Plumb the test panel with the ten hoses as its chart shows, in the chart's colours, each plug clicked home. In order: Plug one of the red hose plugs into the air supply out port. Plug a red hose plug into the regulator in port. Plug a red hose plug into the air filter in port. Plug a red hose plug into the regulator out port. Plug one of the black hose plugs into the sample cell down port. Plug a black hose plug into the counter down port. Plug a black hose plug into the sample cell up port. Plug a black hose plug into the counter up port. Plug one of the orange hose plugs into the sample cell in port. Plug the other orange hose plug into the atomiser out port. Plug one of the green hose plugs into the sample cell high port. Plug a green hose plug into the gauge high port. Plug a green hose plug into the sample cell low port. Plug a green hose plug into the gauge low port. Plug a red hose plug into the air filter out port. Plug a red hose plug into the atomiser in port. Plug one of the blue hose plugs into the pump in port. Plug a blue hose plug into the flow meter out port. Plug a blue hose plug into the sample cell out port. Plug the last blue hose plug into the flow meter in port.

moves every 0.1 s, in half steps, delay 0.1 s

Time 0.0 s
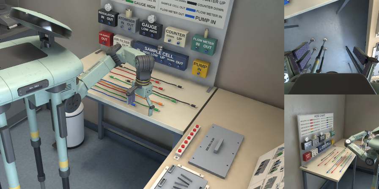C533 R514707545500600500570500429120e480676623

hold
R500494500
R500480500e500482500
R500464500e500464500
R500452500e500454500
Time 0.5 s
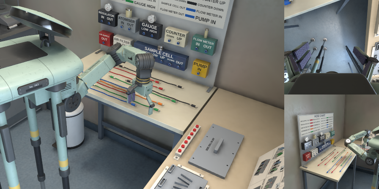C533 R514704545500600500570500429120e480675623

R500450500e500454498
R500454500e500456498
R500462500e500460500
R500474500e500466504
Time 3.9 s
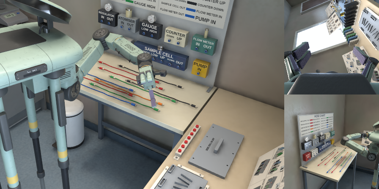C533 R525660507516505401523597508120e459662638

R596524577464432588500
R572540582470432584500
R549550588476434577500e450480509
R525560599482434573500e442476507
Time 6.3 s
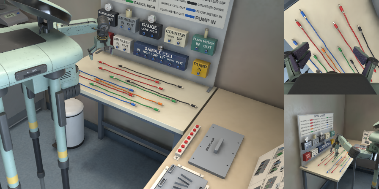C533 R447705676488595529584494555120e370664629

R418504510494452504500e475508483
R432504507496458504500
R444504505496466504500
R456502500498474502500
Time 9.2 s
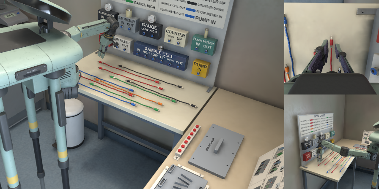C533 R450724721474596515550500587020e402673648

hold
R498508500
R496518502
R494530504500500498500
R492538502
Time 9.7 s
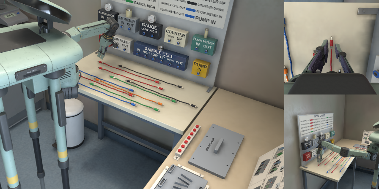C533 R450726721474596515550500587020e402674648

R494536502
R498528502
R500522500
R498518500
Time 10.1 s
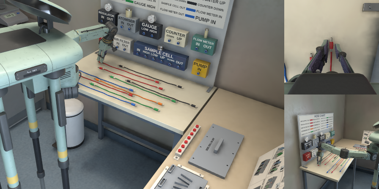C533 R449733721475596515550500587020e400678648

R498514500
R500510500
hold
hold
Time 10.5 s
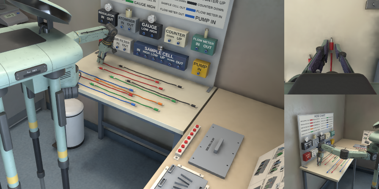C533 R448736721475596515550499587020e400680648

R500502500500500500480
hold
R500504500
hold
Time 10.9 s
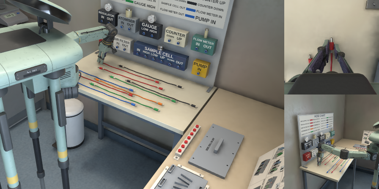C533 R448736721475596515550500587012e400680648

hold
hold
hold
hold
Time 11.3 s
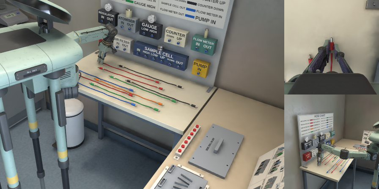C533 R448736721475596515550500587012e400680648

hold
hold
R500496500
R500486502e504484498
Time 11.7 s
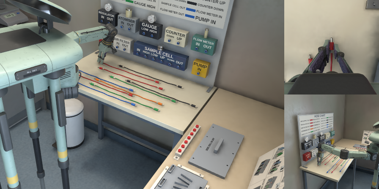C533 R448736721475596515550500587011e400680648

R500472502500502500500
R498462500498506500500
R496460504498514500500
R494464506500520500500
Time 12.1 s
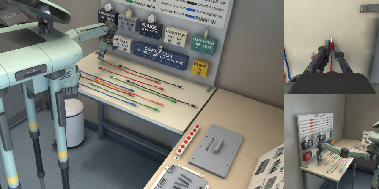C533 R448730722476596515553500585011e400677648

R492470508500528502500
R493476510498534502500
R493480510498536502500
R491482510498536502500e484488491
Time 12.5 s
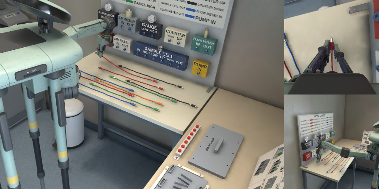C533 R447723724479596519570501571011e398674647

R491482510500536502500
R491484510500536500500
R492488508498538500500
R492490508498538502500
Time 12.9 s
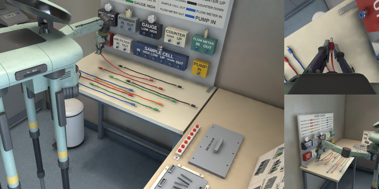C533 R444719726484596524589503546011e393673645

R494490508500536502500
R494492508500534502500e486496493
R494492508500536502500e488496495
R494490508498538502500e488500495
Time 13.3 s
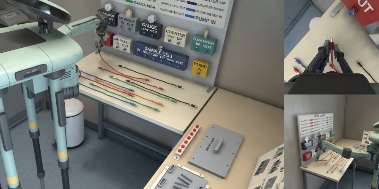C533 R443718728489596527597504523011e391672644

R495490510498536502500e490500495
R493492510500536502500
R495492510500536502500
R497492512500536502500
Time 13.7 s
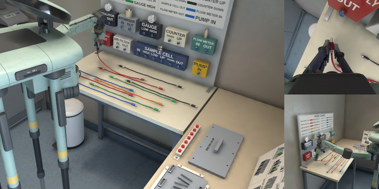C533 R442716730496596529600506495011e389672643

R497492514500536502500
R495490514502536502500
R495490512502536502500
R497492514500534502500e502500500
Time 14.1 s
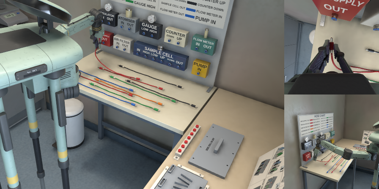C533 R441714733502595530595508469011e388674643

R503494518500528502500
R507494524500522502500
R511496525500512500500
R513500525502504500500
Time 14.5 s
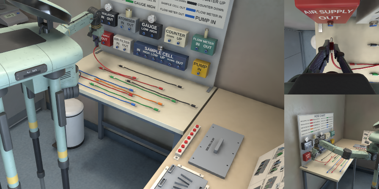C533 R442712738507596528586508450011e392675645

R511500517502502500500
R507500512
hold
R502500502
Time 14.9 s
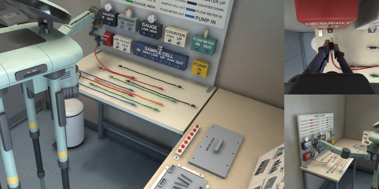C533 R444712741508595529586508450011e395675646

hold
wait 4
R498500502
R498500506
R501500512498502500500
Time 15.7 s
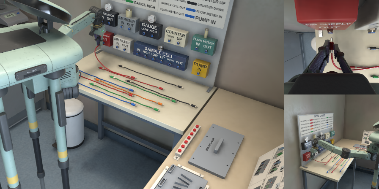C533 R444712741508595529586509450011e396675646

R503500514
R505500514
R507500512502500502500
R509500514
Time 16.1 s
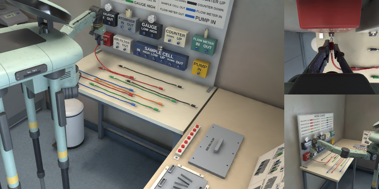C533 R444712743508596528586508449011e400675648

R511500515502500500500
R513502521504500498500
R517502525506500498500
R519504527508500496500
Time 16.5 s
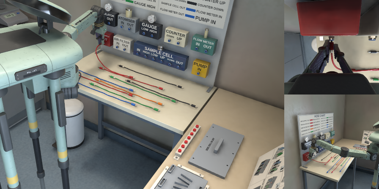C533 R445713746507596528586509449011e405676649

R519504527
hold
hold
R513502515508502498500
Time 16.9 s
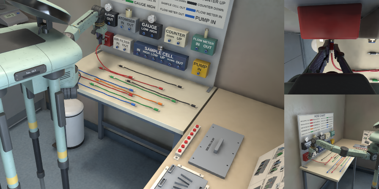C533 R446713747507596528586508450011e408676649

R506502508506502498500
R500500502504502498500
R496500496502502500500e482490495
Re488494497
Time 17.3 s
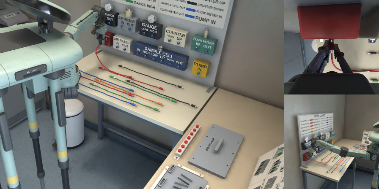C533 R446713747507596528586509449011e406676649

R498498496
R498498496498500500500
hold
hold
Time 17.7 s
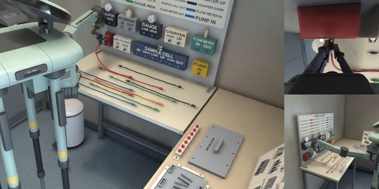C533 R446713747507595529586509449011e405675649

R498500496498500500510
R498500498500500500508
hold
R500500500
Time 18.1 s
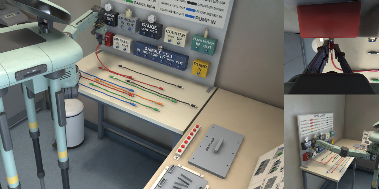C533 R446712746507595529586509449020e405675649

hold
hold
hold
hold
R498496498
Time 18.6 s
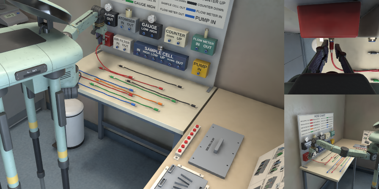C533 R446713746507595529586509449020e405675649

R498490494
R497484488500502500500
R499480482500504500500
R503480472498510498500
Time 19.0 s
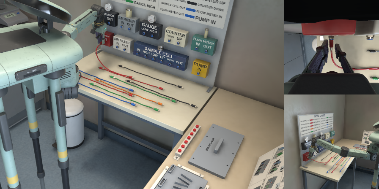C533 R446710745507595529585509448020e403674648

R510484461498518498500
R522492455498526498500
R530500450498530498500e465498488
R533506446498534498500
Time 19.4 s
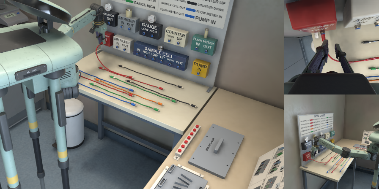C533 R449707736513596527576508436020e396674646

R531506448498534498500
R530506450498532498500
R526506459498528498500
R518506469498520498500
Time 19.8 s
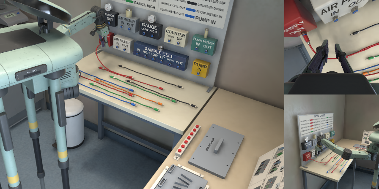C533 R456709724520596522557507418020e389676644

R511502481498512500500
hold
hold
hold
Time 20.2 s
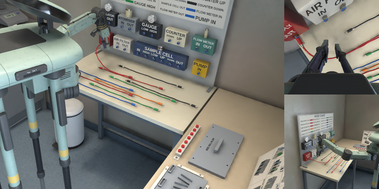C533 R458709722521596520552506415020e388676644

B501501500
B508504500
B520510500
R502504502 B528515500
B525514500
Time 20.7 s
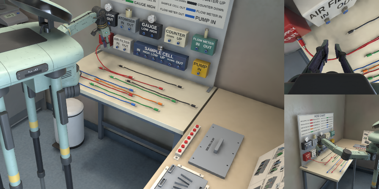C533 R459708725521596520552506415020e390676648

B513507500
hold
hold
R500500500
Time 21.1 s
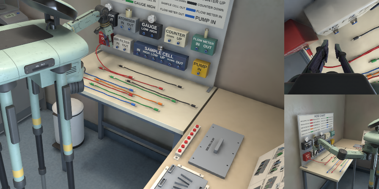C533 R461709733521596519552506415020e392676656

hold
hold
hold
R506502492500504500500
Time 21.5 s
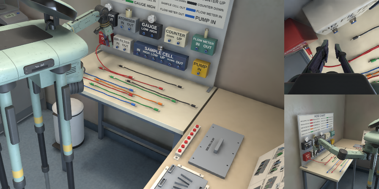C533 R461709733521596520552506415019e392677655

R513506483500508500500
R522508469500516500500
R534512452498524498500
R543516440498532498500e490514499
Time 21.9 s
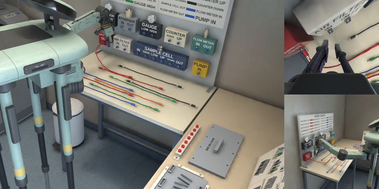C533 R464710729522596518547506412020e391678655

R547518434498534498500e494512500
R550520429496536500500e500514502
R549518431496536500500e500518502
R548518429498536498500e504520506
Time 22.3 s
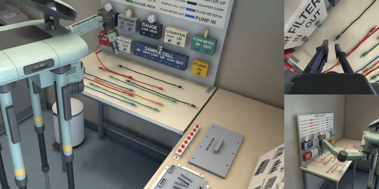C533 R476715713527596509520504402020e390682655

R546518430498534498500e506518506
R546520430496536500500e512516507
R546520430496536500500e516516509
R544518430496536500500e518514509
